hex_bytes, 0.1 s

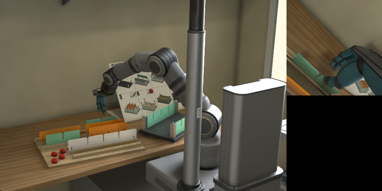R -185 644 1794, 0 100 1, -43 -1 90, 27, tips 13 20 104, 17 59 106, 4 59 105. Base. Camera 1597, 0 30 95, 100 0 0

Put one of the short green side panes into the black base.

800800800800800800A9D800800800800800800800800800800800800
